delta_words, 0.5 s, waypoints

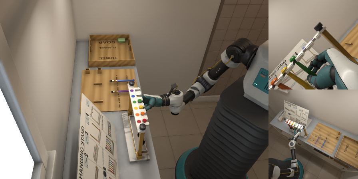R 70 837 764, -57 6 -82, -82 -5 57, 8, tips 15 34 124, 23 57 125, 6 56 125, -10 43 56, -22 42 51. Base. Camera 1016, 4 68 73, 100 -6 0

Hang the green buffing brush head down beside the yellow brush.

R down 4 close 8t498512496i499497499m500493497r500500500l501499501 B500500500
